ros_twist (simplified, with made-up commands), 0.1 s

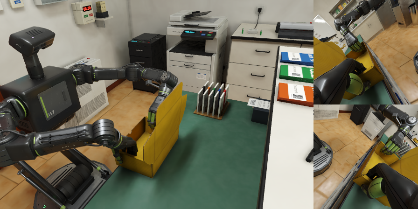R 547 -118 841, 1 -10 -100, -6 99 -10, 4, tips 16 40 123, 19 58 125, 4 58 124, -12 56 121, -27 57 109. L 564 129 845, -1 -20 -98, 1 98 -20, 14, tips 16 -37 123, 22 -65 125, 4 -66 125, -12 -66 121, -28 -65 109. Base. Camera 966 -601 1460, -40 76 -52, 90 44 -5

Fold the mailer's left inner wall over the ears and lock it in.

right_twist: {linear: {x: 0.000, y: 0.000, z: 0.000}, angular: {x: 0.00, y: 0.00, z: 0.00}}
right_gripper: {position: 0.000}
right_thumb: {thumb_x: 0.000, thumb_y: 0.000, thumb_z: 0.000}
right_index: {index_x: 0.000, index_y: 0.000, index_z: 0.000}
right_middle: {middle_x: 0.000, middle_y: 0.000, middle_z: 0.000}
right_ring: {ring_x: 0.000, ring_y: 0.000, ring_z: 0.000}
right_little: {little_x: 0.000, little_y: 0.000, little_z: 0.000}
left_twist: {linear: {x: -0.002, y: 0.006, z: -0.005}, angular: {x: 0.27, y: -0.05, z: 0.04}}
left_gripper: {position: 0.000}
left_thumb: {thumb_x: 0.003, thumb_y: -0.002, thumb_z: -0.018}
left_index: {index_x: -0.008, index_y: 0.012, index_z: -0.008}
left_middle: {middle_x: 0.011, middle_y: 0.021, middle_z: -0.009}
left_ring: {ring_x: 0.000, ring_y: 0.000, ring_z: 0.000}
left_little: {little_x: 0.000, little_y: 0.000, little_z: 0.000}
cmd_vel: {linear: {x: 0.000, y: 0.000}, angular: {z: 0.00}}
